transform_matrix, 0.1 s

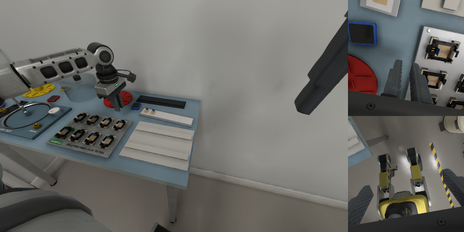R 267 -97 334, 0 0 -100, 0 -100 0, 110. L 420 431 60, 0 -1 -100, -99 -16 1, 14. Base. Head 25 42. Camera 116 35 408, 67 31 -67, 42 -91 0
right matrix: 1.000 -0.001 0.001 0.267 -0.001 -1.000 0.001 -0.097 0.001 -0.001 -1.000 0.334; gripper: 0.110
left matrix: 0.162 -0.987 -0.004 0.420 -0.987 -0.162 -0.007 0.431 0.006 0.005 -1.000 0.060; gripper: 0.014
base: 0.000 0.000 0.000
head: 0.437 0.735

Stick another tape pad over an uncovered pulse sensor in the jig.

right matrix: 1.000 -0.001 0.000 0.267 -0.001 -1.000 0.001 -0.097 0.000 -0.001 -1.000 0.334
left matrix: 0.144 -0.990 -0.003 0.452 -0.990 -0.144 -0.007 0.390 0.006 0.004 -1.000 0.059
